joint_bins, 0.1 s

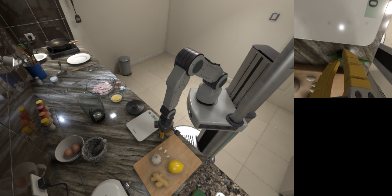R joints -39 50 123 8 63, 332 222 8, 0 0 -100, -41 -91 0, 20. Torso joints 590. Camera 399 635 754, 7 -70 -71, -100 -9 -1

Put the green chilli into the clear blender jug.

128 125 129 131 128 38 128
